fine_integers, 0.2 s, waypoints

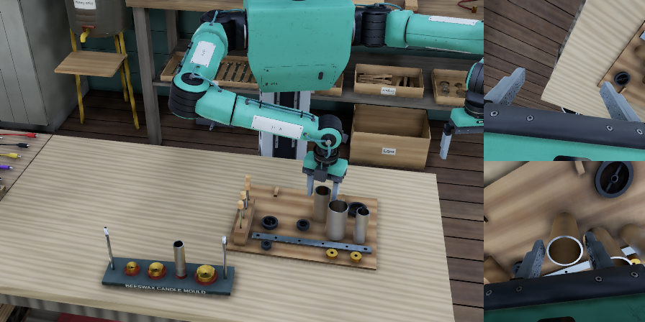R 549 11 872, 0 0 -100, 50 87 0, 59. L 622 357 1048, 0 0 -100, 0 -100 0, 110. Camera 1808 -307 1923, -81 6 -59, 8 100 -1
54921,1093,87236,-8045,-30367,39,5869,62239,35666,104778,31406,5,-40,11000

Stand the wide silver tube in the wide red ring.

54941,1120,87166,-8029,-30291,48,1100,62246,35611,104780,31407,4,-40,11000
